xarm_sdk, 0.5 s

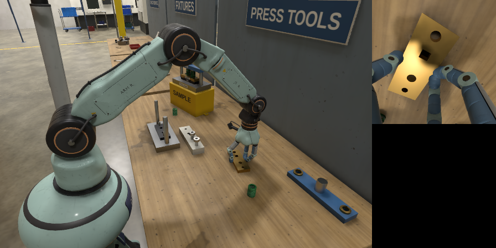R 578 13 17, 0 1 -100, 99 -16 0, 29, tips 0 -56 146, 5 4 146, -5 3 146. Base. Camera 124 -617 608, 27 83 -50, 95 -32 -2
arm.set_servo_cartesian([578.2, 13.0, 17.2, -179.9, -0.4, 80.5])
arm.set_gripper_position(176)
arm.move_thumb(0.0, -56.0, 146.3)
arm.move_index(5.2, 3.6, 145.7)
arm.move_middle(-4.5, 3.5, 146.0)
base.move(0.0, 0.0, 0.0)

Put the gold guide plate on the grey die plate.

arm.set_servo_cartesian([561.4, 29.8, 81.7, -179.9, -0.2, 91.4])
arm.set_gripper_position(231)
arm.move_thumb(0.0, -21.8, 140.1)
arm.move_index(-25.9, -14.8, 116.4)
arm.move_middle(26.8, -15.5, 115.5)
base.move(-0.1, 0.1, 0.0)
